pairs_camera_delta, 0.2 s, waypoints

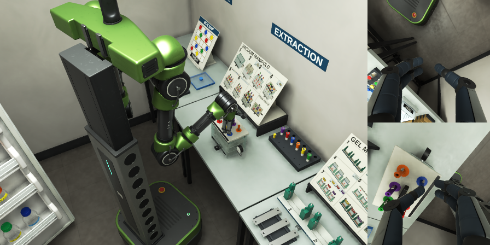R 226 32 1567, 5 74 67, -44 62 -65, 19, tips 0 -17 145, 12 19 146, -12 19 147. L -409 -199 1939, 21 72 67, -94 -5 34, 22, tips 0 20 146, 12 -19 146, -12 -18 146. Base. Camera 2148, -7 -70 -71

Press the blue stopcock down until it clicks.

R: position x=-1 y=-10 z=-18 rotation rx=-1.1 ry=-0.6 rz=+0.8 grip=+18 thumb thumb_x=+0 thumb_y=-18 thumb_z=+6 index index_x=+0 index_y=-1 index_z=+0 middle middle_x=+0 middle_y=+0 middle_z=+0 | L: position x=+1 y=-1 z=+0 rotation rx=-0.2 ry=-0.1 rz=+0.2 grip=+1 thumb thumb_x=+0 thumb_y=+0 thumb_z=+0 index index_x=+0 index_y=+0 index_z=+0 middle middle_x=+0 middle_y=+0 middle_z=+0 | base forward=+0 left=+0 turn_left=+0.0
